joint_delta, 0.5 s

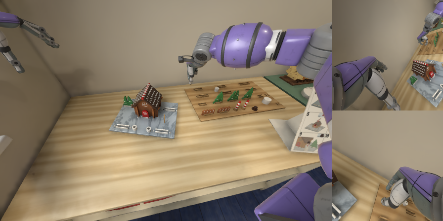R joints 130 59 -115 89 60 -58 64, 614 -385 177, 2 -6 -100, 92 -39 4, 14, tips 15 26 124, 15 67 125, 7 44 74, -10 40 66. L joints 106 33 -39 70 82 -80 -21, 650 151 374, 17 -20 -97, -63 74 -26, 96, tips 15 12 123, 21 -106 124, 4 -106 125, -13 -107 122. Torso joints 430. Base. Camera 160 -34 514, 64 -30 -71, -43 -91 0

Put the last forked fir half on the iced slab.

R543613457462527547281500t500500500i500500500m500500500r500500500 L506499500499500497501500 T497 B500500500
